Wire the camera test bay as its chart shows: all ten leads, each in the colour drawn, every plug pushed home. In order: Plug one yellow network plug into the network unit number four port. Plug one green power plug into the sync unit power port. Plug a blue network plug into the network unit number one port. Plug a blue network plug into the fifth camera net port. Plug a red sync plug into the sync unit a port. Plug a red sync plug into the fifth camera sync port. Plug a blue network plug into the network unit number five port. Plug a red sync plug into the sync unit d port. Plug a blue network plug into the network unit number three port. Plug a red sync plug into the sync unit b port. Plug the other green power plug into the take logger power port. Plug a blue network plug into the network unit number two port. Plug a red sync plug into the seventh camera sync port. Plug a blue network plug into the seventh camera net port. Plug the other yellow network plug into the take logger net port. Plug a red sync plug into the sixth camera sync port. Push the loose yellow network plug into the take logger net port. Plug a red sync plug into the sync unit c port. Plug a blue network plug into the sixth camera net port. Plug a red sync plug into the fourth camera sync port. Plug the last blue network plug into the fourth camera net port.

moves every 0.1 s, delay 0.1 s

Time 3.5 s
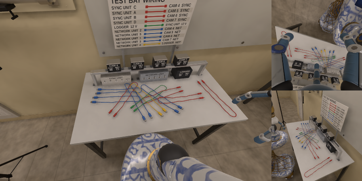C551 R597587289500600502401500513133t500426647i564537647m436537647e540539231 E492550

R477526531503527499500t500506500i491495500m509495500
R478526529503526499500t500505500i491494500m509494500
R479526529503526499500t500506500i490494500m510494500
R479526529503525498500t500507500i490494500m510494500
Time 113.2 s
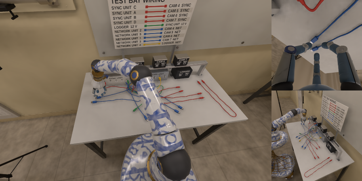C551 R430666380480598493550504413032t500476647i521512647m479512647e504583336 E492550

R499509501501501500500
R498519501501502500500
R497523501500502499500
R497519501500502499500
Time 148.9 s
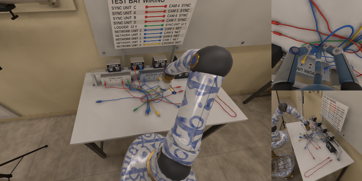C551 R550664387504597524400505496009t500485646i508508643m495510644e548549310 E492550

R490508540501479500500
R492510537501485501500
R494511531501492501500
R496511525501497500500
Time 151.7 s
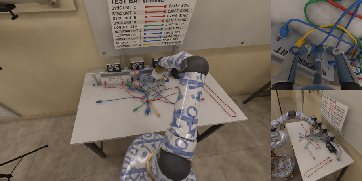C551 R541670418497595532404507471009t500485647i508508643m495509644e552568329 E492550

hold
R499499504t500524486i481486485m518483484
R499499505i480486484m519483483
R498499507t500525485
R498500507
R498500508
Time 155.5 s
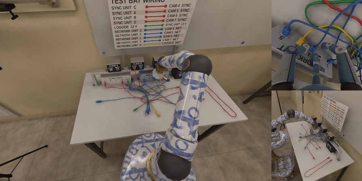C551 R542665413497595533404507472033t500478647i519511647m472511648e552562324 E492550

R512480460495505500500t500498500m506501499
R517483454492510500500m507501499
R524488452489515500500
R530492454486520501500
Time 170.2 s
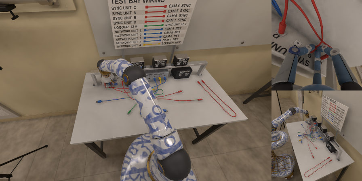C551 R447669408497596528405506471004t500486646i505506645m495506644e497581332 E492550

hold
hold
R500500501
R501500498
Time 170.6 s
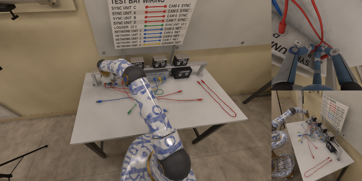C551 R447669408497596528405506471004t500486646i505506645m495506644e497581332 E492550

R501500498
hold
Rt500520489i479485482m520486483
Rt500522487i476484479m522484481
Ri477484480
Rt500516492i485488487m515489488
Rt500503498i501497497m500497497
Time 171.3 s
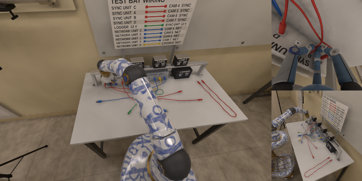C551 R447669407497596528405506471004t500486646i505506645m494506645e497580332 E492550

Rt500494500i512504501m489504501
Rt500493501i515505502m488505502
Rt500494501i515506503m487505503
Rt500497501i508503502m489504503
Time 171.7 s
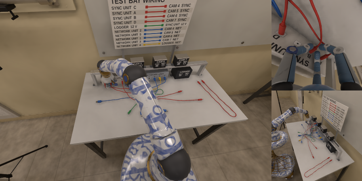C551 R447669407497596528405506471020t500480646i516509646m487509645e497580332 E492550

Ri502501500m489503502
Rt500501500i499500500m489503502
R500499501
R500497499m489502502
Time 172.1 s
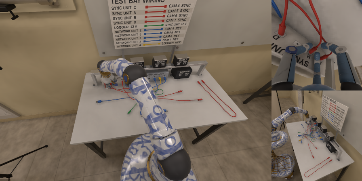C551 R447670407497596529405506470027t500478647i519511646m483511646e497579331 E492550

R501490491
R503482481499500500500t500497500i502501500m490502502
R506477471498499500500m496501501
R509476466497497500500m504500499
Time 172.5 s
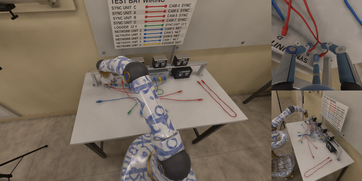C551 R448665401497596528405506470034t500477647i519512646m473513648e499574329 E492550

R514477461493493499500m506499499
R520477457489488497500
R526478456486483496500
R530480457484478494500
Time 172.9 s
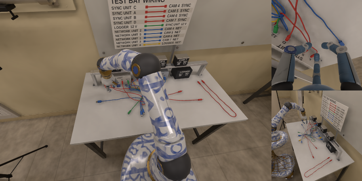C551 R456654382496599516411504455033t500476647i520512646m478513647e510558320 E492550

R533481460483475493500
R533482463484473492500
R535482466488471493500
R535483470491470494500
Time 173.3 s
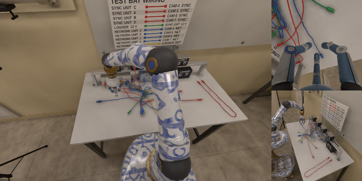C551 R469647365504600496434500425033t500476647i520512646m479512647e520551316 E492550

R536484475495470496500
R534485481498471499500
R533487487500472502500
R530489493502474504500
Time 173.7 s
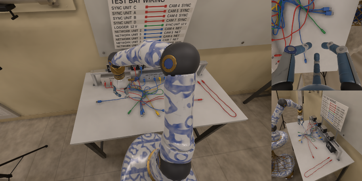C551 R483641357507600496470498405033t500476647i520512646m479512647e528544306 E492550

R525492499502478504500
R519494502502483504500
R513496504501488504500
R509497504500493503500
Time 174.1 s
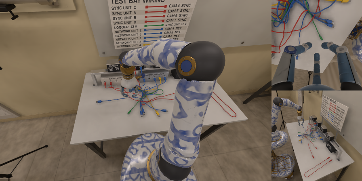C551 R491639357502600500494500400033t500476647i520512646m479512647e533540299 E492550

R504499502500497502500
R502500501500499500500
hold
hold
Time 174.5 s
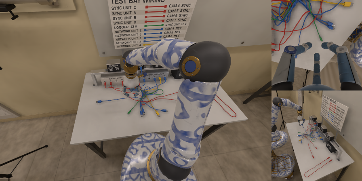C551 R493638358500600500499500400033t500476647i520512646m479512647e535540298 E492550

B500499500
B500493500
B500481500
B499468500
R502499500 B499458500
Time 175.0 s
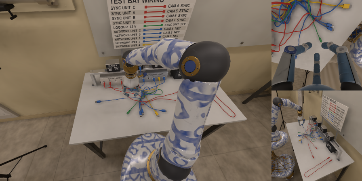C551 R493638358501600500499500400033t500476647i520512646m479512647e536540299 E492550

B499452500
B499451501
B499454501
B499462500
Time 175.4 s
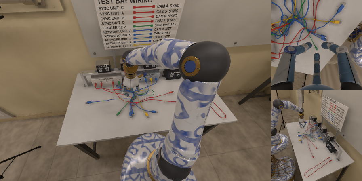C551 R493638358500600500499500400033t500476647i520512646m479512647e535540298 E492550

B499474500
B499487500
hold
hold
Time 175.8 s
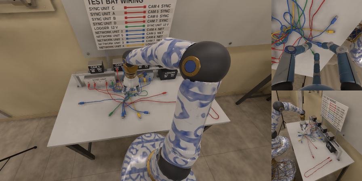C551 R493638358500600500499500400033t500476647i520512646m479512647e534540298 E492550

hold
R496501499499514500500
R492502498499527501500
R490503498499533501500
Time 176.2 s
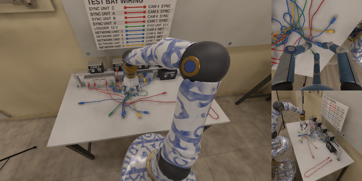C551 R492638357500600499486499401033t500476647i520512646m479512647e533540299 E492550

R491502498499534501500
R491502498499534500500
R491503498499534500500
R490503498498533501500
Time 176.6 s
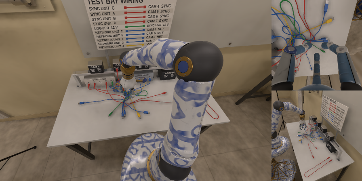C551 R488639357499600499446498416033t500476647i520512646m479512647e531540299 E492550

R491503498498533501500
R491503498498533500500
R491504499498534500500
R492504499498534500500
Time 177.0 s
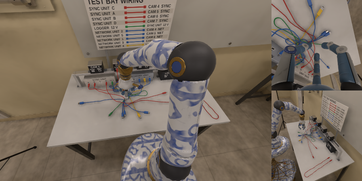C551 R484641356497600497410496456033t500476647i520512646m479512647e527541300 E492550

R492504499498533500500
R492503498498533500500
R492503499498533500500
R492504499498534499500
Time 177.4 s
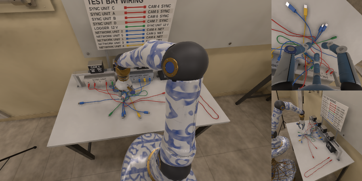C551 R480643355496600496400496503033t500476647i520512646m479512647e524541300 E492550

R492504499498534499500
R492504499498534499500
R493504499498533499500
R494504498497533499500
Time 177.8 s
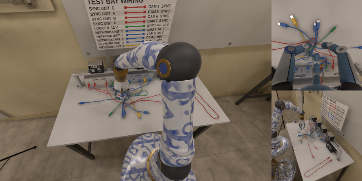C551 R477644355495600495413498550033t500476647i520512646m479512647e521542301 E492550

R493504498497533500500
R493504498498534499500
R494505498498534499500
R494505498497533499500
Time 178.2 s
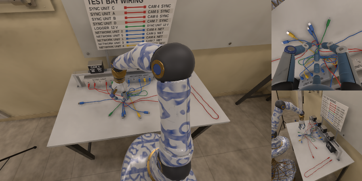C551 R474646354494600494447502585033t500476647i520512646m479512647e518542301 E492550

R494505498497533498500
R493504498497533498500
R493504497497533498500
R494505497497534498500
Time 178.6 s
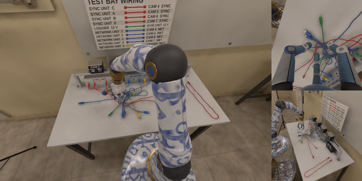C551 R471648353494600493492507599033t500476647i520512646m479512647e514543301 E492550

R494505497497534498500
R493505497498533498500
R493505497498533498500
R494505496497533498500
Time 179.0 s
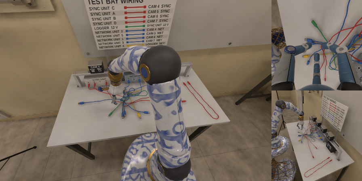C551 R469650352493599492540510591033t500476647i520512646m479512647e511544301 E492550

R494505496497533498500
R493505496497533498500
R493505496497534497500
R493505496497534497500
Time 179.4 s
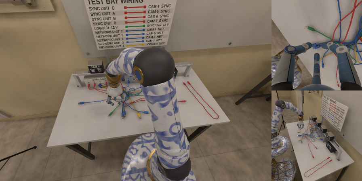C551 R466653350492599491578512562033t500476647i520512646m479512647e507545300 E492550

R493505496497533497500
R493505496497533497500
R492505496497533497500
R492506495497533497500
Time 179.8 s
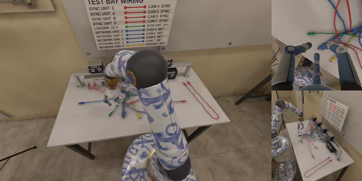C551 R463655349492599490598509518033t500476647i520512646m479512647e503546300 E492550

R492506495497533497500
R493509495497530497500
R493513496498525498500
R494517497498519498500
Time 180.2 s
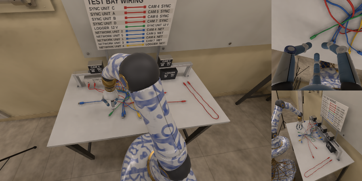C551 R460657347492599489597505477033t500476647i520512646m479512647e499547299 E492550

R496518497499512499500e494507507
R498515497499506500500
R499511498
R499506499
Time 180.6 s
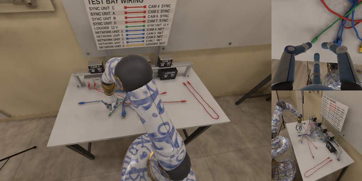C551 R458665346492599488591503458033t500476647i520512646m479512647e496550302 E492550

hold
hold
hold
R500510499501499500500
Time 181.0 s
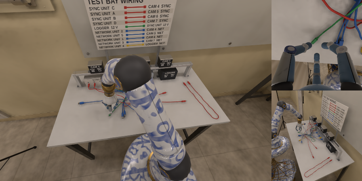C551 R457666346492599488591503458033t500476647i520512646m479512647e496550302 E492550

R499520499501498500500
R498523498500497500500
R498520498
R499515499
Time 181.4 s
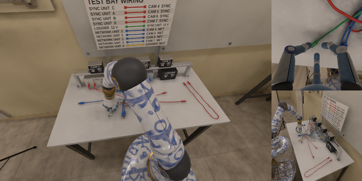C551 R457673345492599489592503461033t500476647i520512646m479512647e494553304 E492550

R500512499
R500508499
R500505499t500503500i498499500m503498500
R500502500t500506500i496497500m505497500
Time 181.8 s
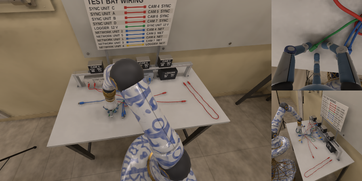C551 R457678345492599489592503461032t500476647i520512646m479512647e492556307 E492550

R500503500m505497500
R499503500t500506500i497498501m505497500
R499504500t500506500i497498501m505497500
R500504500500499500500t500506499m505497499
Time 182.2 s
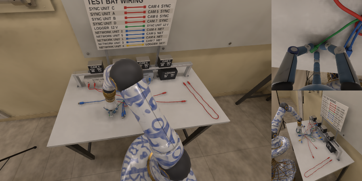C551 R457679345492599489592503461017t500484647i514509645m485509647e491556307 E492550

R500505499t500500499i503501501m506497499
Rt500505498i498498499m506497497
Rt500511495i491494496m512493493
Rt500516493i485491492m517489489
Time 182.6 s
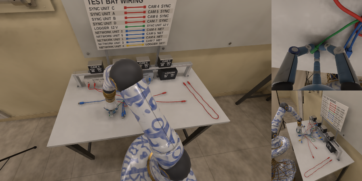C551 R456679345492599490592504462012t500485646i512508645m490508646e491556307 E492550

R500504499t500516492i485490491m517488488
Rm514489490
hold
hold
R501503499t500520489i483488487m517486486
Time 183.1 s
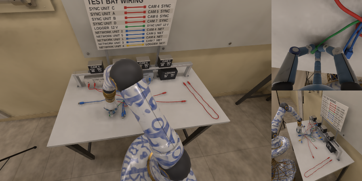C551 R456679345492599489592504462007t500486646i508507644m494508644e491556307 E492550

R501502499i482487487m518485485
R501501499t500521488i482487486m518485485
R501500499
hold
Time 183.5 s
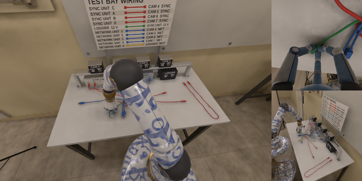C551 R456679345492599489592504462006t500486646i508507643m495507643e491556307 E492550

hold
Rt500515492i488491492m511489491
Rt500515493i489492493m511489492
hold
Ri489491492
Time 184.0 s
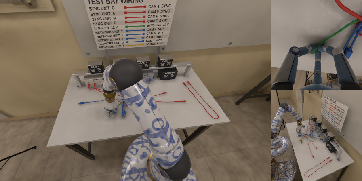C551 R457679345492599489592503462006t500486646i508507644m495508644e491556307 E492550

R500499500t500518490i485489489m515487488
R500489500t500521489i482487487m517485486
R502477500500499500500t500519489i484488488m516486487
R507473500500494500500t500516492i488491492m511488491
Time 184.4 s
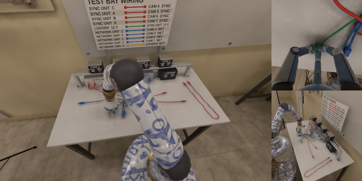C551 R457674345492599489593503462006t500487646i508507643m495508644e493554305 E492550

R513477501499488500500
R521484503498481500500t500518491i486489490m514487489
R528489504497475500500t500517491i487490491m512488490
R533492504497470501500t500518490i486489490m514487489
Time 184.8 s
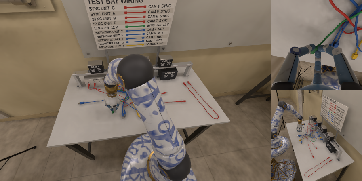C551 R465667346495599485599503487006t500487647i508507644m495508644e499550304 E492550

R536495504497468500500t500520489i483488488m517486487
R538496506497467500500t500522487i481487485m519484484
R538496508497466499500
R540497511498466499500
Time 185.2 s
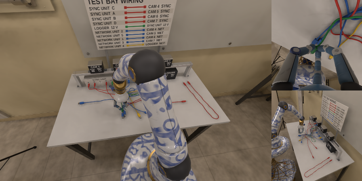C551 R481665347502598481594505533006t500487647i508507644m496508644e507548307 E492550

R541498514499466499500
R542499516499467499500
R543500517500467499500
R544500517500466499500
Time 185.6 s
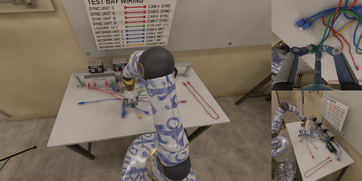C551 R499664354511598483568505573006t500487646i508507644m496508644e513548309 E492550

R544499517500466499500
R544499519500468499500
R545499521501469500500
R545499522501471500500
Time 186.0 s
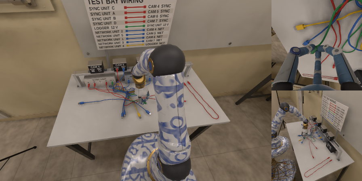C551 R515664360518598489533505594006t500487646i508507644m496508644e518547310 E492550

R546499523501472499500
R546500525500473499500
R546500525500474499500
R547499524500475500500
